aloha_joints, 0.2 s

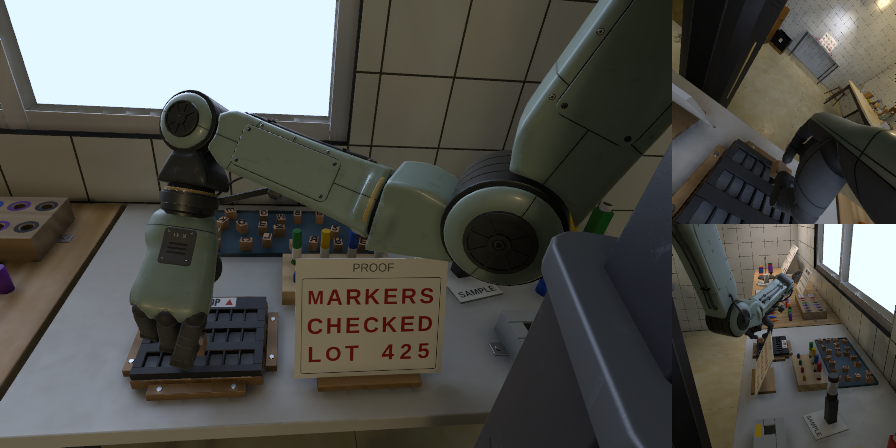R joints -78 10 88 34 -106 -111, 67 419 62, 3 12 -99, -97 -24 -6, 7, tips 22 37 129, 24 72 131, 8 53 76, -13 51 68. Torso joints 730. Base. Camera -239 199 470, 83 14 -54, 22 -97 8
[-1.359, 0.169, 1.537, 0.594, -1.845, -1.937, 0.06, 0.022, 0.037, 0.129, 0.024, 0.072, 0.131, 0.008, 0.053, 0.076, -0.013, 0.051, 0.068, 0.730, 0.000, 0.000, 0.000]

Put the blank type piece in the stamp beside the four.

[-1.354, 0.165, 1.537, 0.595, -1.834, -1.950, 0.00, 0.023, 0.045, 0.126, 0.025, 0.065, 0.127, 0.008, 0.054, 0.076, -0.013, 0.051, 0.068, 0.730, 0.000, 0.000, 0.000]
